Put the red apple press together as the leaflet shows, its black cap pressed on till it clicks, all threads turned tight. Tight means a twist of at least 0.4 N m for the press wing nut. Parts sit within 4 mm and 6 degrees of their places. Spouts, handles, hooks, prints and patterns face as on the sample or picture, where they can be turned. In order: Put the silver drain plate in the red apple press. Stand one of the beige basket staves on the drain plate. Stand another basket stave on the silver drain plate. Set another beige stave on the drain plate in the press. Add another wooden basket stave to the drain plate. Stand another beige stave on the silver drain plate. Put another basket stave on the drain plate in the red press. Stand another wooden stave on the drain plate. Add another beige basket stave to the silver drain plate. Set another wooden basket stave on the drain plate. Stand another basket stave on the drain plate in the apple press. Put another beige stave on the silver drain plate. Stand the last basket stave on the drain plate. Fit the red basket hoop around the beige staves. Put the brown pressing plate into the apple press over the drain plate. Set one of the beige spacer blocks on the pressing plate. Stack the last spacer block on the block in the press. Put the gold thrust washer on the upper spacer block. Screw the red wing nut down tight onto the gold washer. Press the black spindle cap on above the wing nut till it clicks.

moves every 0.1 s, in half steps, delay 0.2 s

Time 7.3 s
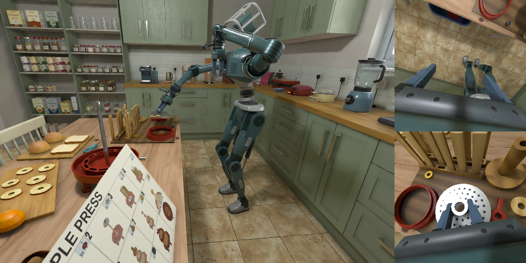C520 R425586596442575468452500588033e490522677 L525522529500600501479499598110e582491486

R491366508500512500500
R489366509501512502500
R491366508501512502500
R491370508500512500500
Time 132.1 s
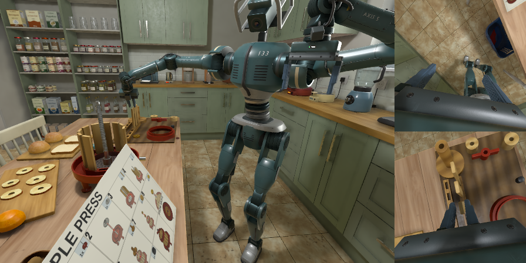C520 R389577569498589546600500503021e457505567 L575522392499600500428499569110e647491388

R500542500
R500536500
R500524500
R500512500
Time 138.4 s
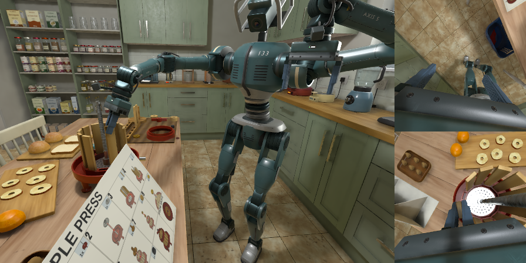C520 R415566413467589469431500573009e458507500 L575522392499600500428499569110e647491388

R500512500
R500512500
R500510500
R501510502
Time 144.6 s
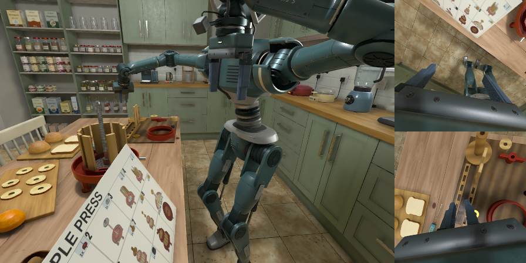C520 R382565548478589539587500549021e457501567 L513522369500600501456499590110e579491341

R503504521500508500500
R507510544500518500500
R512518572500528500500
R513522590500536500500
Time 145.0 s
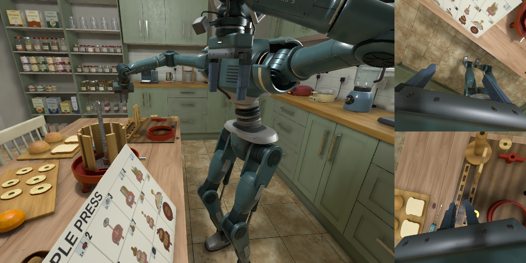C520 R383566551479589540589500546021e458502568 L513522369500600501456499590110e579491341

R516524602500542500500
R517526601500542500500
R515528586500536500500
R511530563502528499500
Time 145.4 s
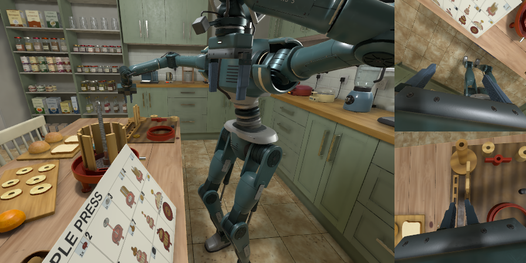C520 R386571570491589544598500520021e460505571 L513522369500600501456499590110e579491341

R507526535502516499500
R501520513
hold
R500502500
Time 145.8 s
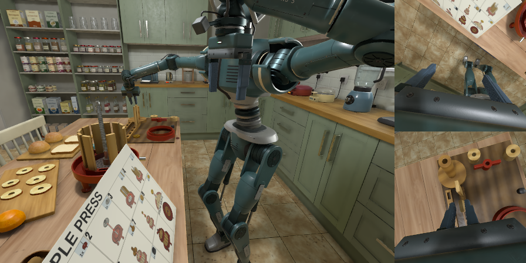C520 R388577582499589545600500502021e459507570 L513522369500600501456499590110e579491341

hold
R500500500
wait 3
R500518500
R500536500
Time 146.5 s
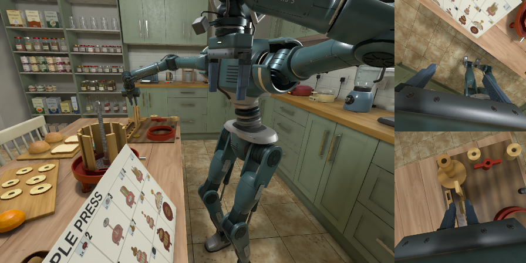C520 R388577582499589545600500503021e459507570 L513522369500600501456499590110e579491341

R501542502
R501536502
R502524499
R502512499
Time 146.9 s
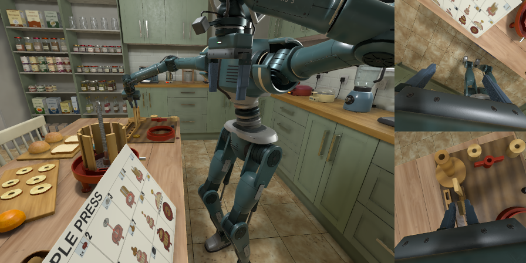C520 R388585582499589546600500503021e458509568 L513522369500600501456499590110e579491341

hold
hold
R500500500500500500478
hold
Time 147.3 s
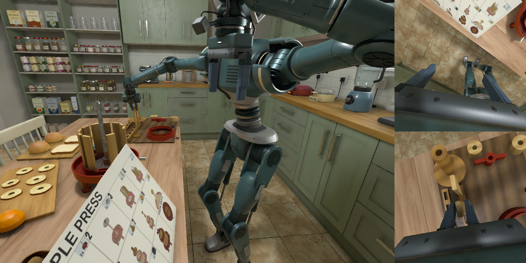C520 R388587582499589546600500503021e458510568 L513522369500600501456499590110e579491341

hold
hold
hold
hold
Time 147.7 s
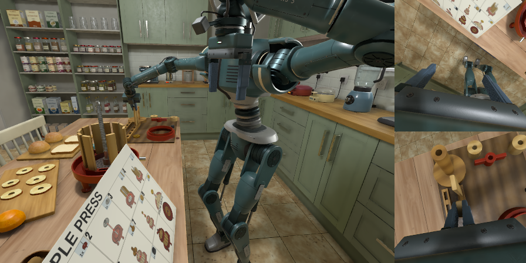C520 R388587582499589546600500503009e458510568 L513522369500600501456499590110e579491341

R500476500
R498448501
R498418501
R499398498
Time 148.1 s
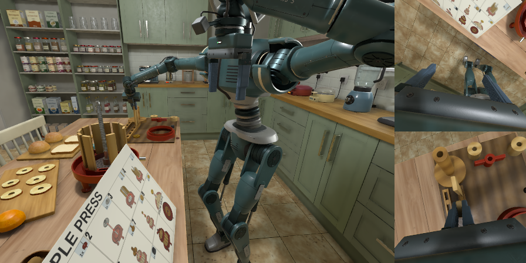C520 R388579582499589545600500503009e459508569 L513522369500600501456499590110e579491341

R499380498e518464515
R499370498e512462509
R499368487501496502500e505464504
R502376468503490501500
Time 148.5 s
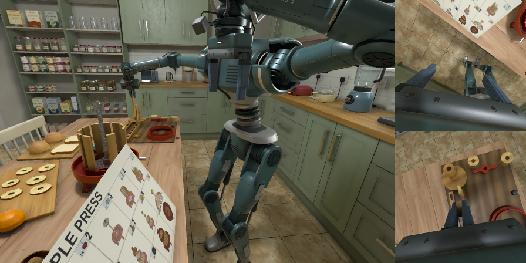C520 R388557582499589545600500503009e462501573 L513522369500600501456499590110e579491341

R507406429502480499500
R509438393502470499500
R510454374500464500500
R512458370499464498500
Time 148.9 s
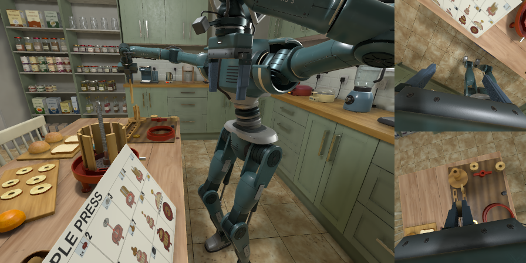C520 R390535564490589545598500521009e463496572 L513522369500600501456499590110e579491341

R512460370499464498500
R511460368500462500500e477470465
R511460368500462500500
R511460368499462498500
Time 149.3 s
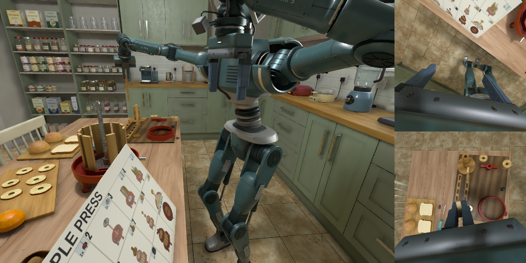C520 R392527540480589541590500544009e458491566 L513522369500600500456499590110e579491341

R512462370499464498500
R512460370500464500500
R512460370500464500500
R514460369500462500500e479466429
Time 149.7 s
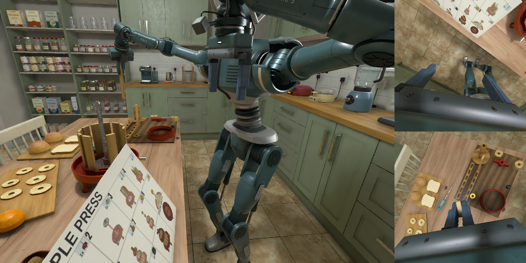C520 R395517508468589533572499569009e452485554 L513522369500600500456499590110e579491341

R512460370500462500500e483464424
R512458370498462501500e488466419
R511456368498462501500
R513456367500462500500
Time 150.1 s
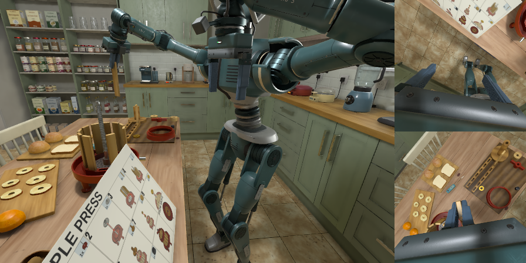C520 R398509483461589524553500585009e448477537 L513522369500600500456499590110e579491341

R514458369500464500500
R513460372500464500500
R512458370498462501500
R513462367499462503500
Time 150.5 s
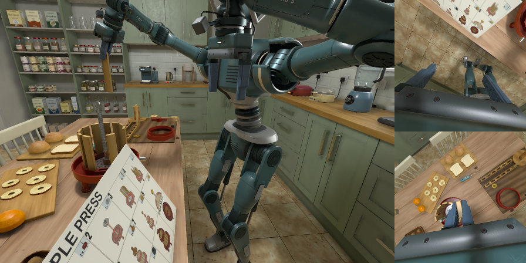C520 R401500455457589513527500596009e449472516 L513522369500600500456499590110e579491341

R514480369501464502500
R515506375501464502500
R513550391498468501500
R509590409498474501500
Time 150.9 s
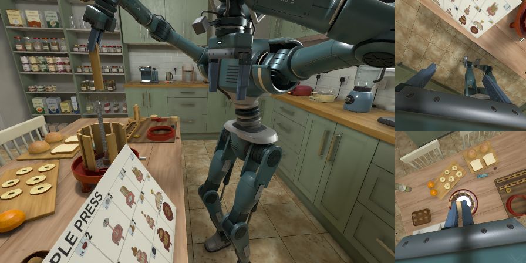C520 R404496427455589501500499600009e454471494 L513522369500600500456499590110e579491341

R508612423500478500500
R510616429500478500500
R507620445500482500500
R505626465500488500500
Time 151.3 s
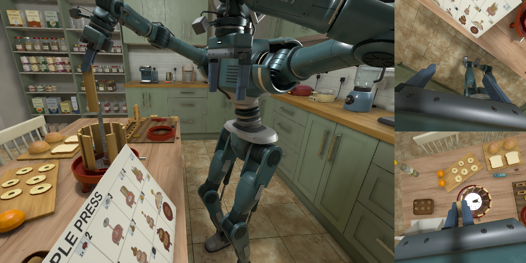C520 R406521407455589492480499598009e453482484 L513522369500600500456499590110e579491341

R499632491499494498500
R499632510
R497616518
R498598517
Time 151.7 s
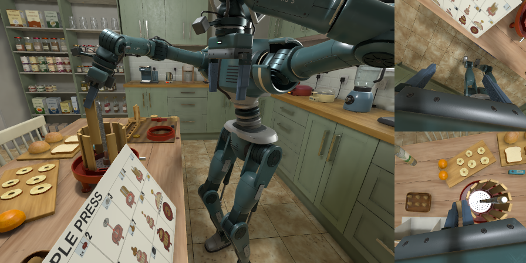C520 R406546406456589490477500597009e450495484 L513522369500600501456499590110e579491341

R500566512
R501538506500498500500
R499514503
hold
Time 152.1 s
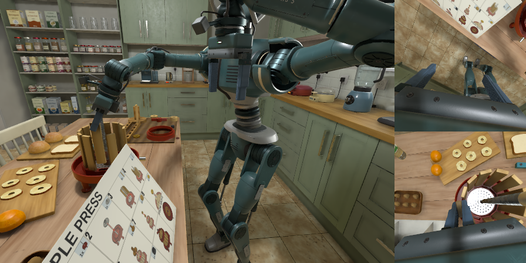C520 R406561408455589489476500597009e448502486 L513522369500600501456499590110e579491341

hold
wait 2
R500502500
R500506500
R501510502
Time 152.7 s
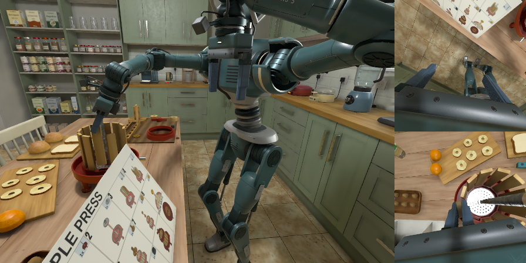C520 R406562408455589489476500597009e448503487 L513522369500600501456499590110e579491341

R501512502
R499512503
R499510503
R499510503
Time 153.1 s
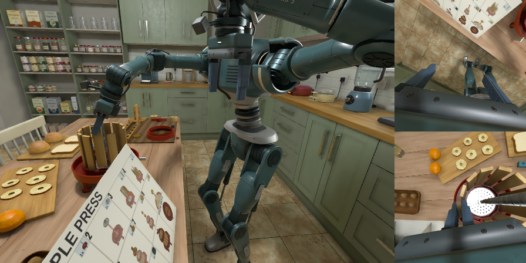C520 R406564408455589489476500597009e448504487 L513522369500600501456499590110e579491341

R500512500502500499500
R500512500
R502510499
R500510500
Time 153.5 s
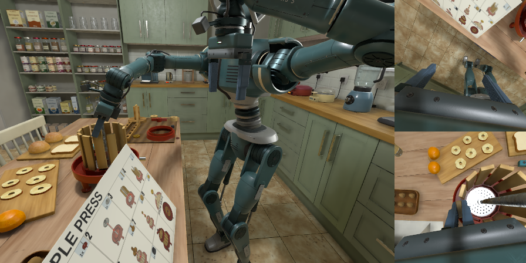C520 R406567409456589490476499597009e448505486 L513522369500600501456499590110e579491341

R500510500
R500510500
R500510500
R500510500
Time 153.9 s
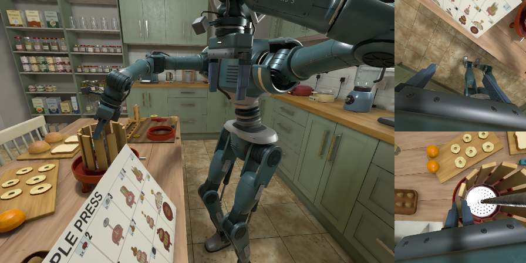C520 R406569409456589490476499597009e448506486 L513522369500600501456499590110e579491341

R500510500
R500512500
R502512499
R502510499
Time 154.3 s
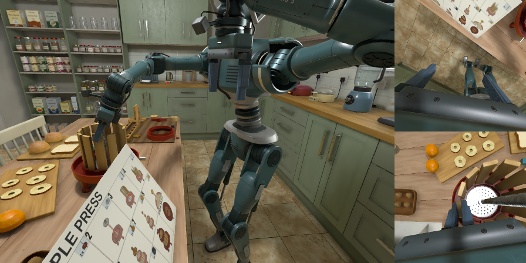C520 R405571409456589490476499597009e448507486 L513522369500600501456499590110e579491341

R500508500
R500508500
R500504500
hold
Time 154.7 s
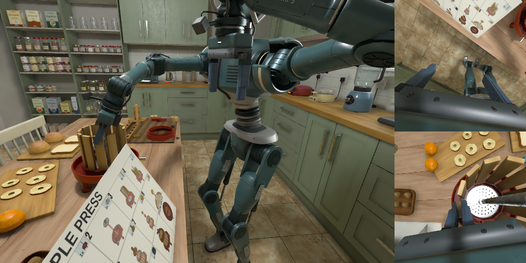C520 R406573409456589490476499597009e448509486 L513522369500600501456499590110e579491341

hold
R500502500499500498512
hold
hold
hold
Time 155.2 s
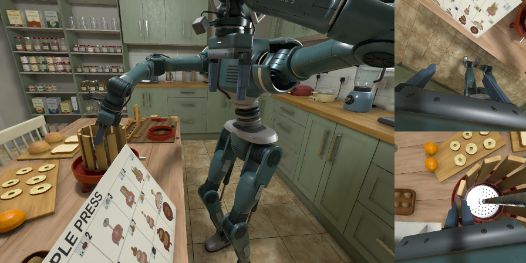C520 R406573409456589490476500597018e448509486 L513522369500600501456499590110e579491341

R500484500
R500458500
R499428503501502502500
R498404508
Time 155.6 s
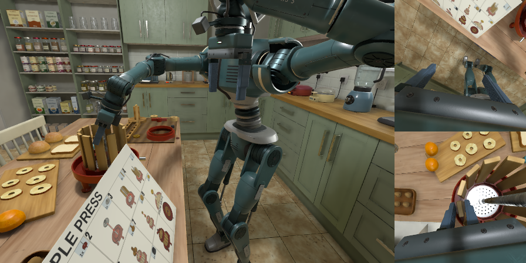C520 R406569409456589490476500597021e448506486 L513522369500600501456499590110e579491341

R497384518500506500500
R496376533500510500500
R492380553500514500500
R488396579499522498500
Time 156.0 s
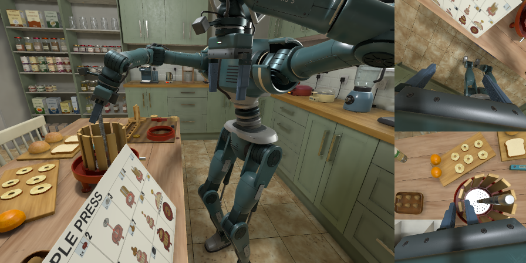C520 R405546412455589491480499598021e447494491 L513522369500600501456499590110e579491341

R487436605499528498500
R487482624500534500500
R485516636500538500500
R485532636500538500500
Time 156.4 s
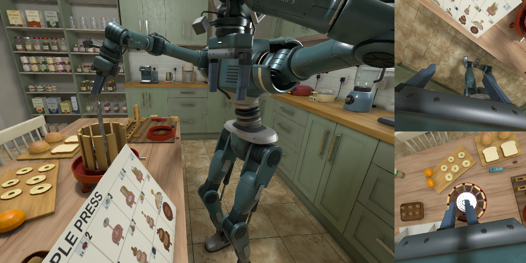C520 R403531434455589499500500600021e444486507 L513522369500600501456499590110e579491341

R485538636502536499500
R487540637502536499500
R486538635500538500500e511512593
R486536635499538498500
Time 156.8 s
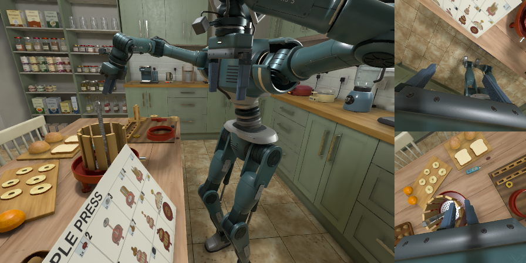C520 R399538463456589512527500596021e443489529 L513522369500600501456499590110e579491341

R487534633499536498500
R488536634502536499500
R488536634502538499500
R487536633500538500500
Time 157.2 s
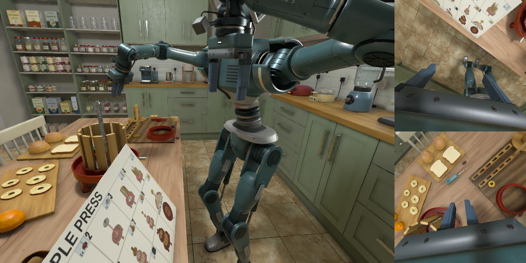C520 R396546492461589523552500585021e448493549 L513522369500600501456499590110e579491341

R488536634500538500500
R488534634502536499500
R488534634502536499500
R487534633500536500500
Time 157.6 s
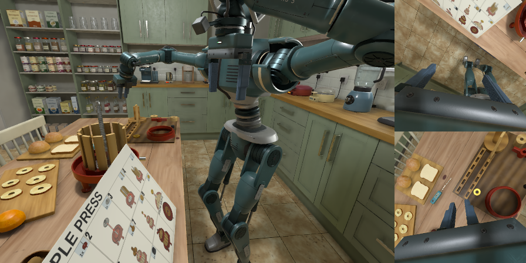C520 R394554521470589533574500567021e455498564 L513522369500600501456499590110e579491341

R486536631500536500500e531510537
R487536633501536502500
R488534630501536502500
R488534634502538499500
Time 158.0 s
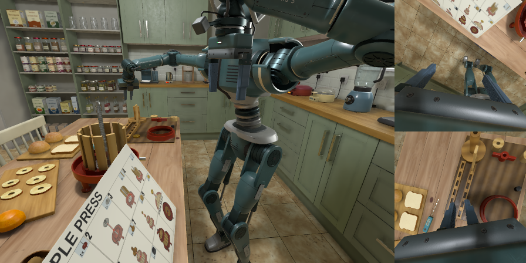C520 R391562554481589541591500542021e462501573 L513522369500600501456499590110e579491341

R488534634502536499500
R489534632500536500500
R489536620501534502500
R490536606501530502500
